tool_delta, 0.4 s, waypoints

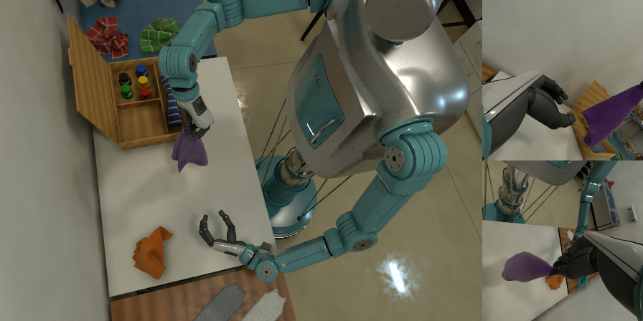R -33 852 424, -31 95 -1, 76 24 -61, 0, tips 12 41 124, 22 47 125, 3 49 125. L 45 1047 221, -34 5 94, 94 0 34, 34, tips 15 -22 124, 21 -71 125, 4 -71 125. Base. Camera 1275, 11 92 36, 99 -12 0

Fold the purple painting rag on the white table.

R503502497504494467500t505522491i497488494m502493497 L496497502494501500499t500500500i500500500m500500500 B500500500
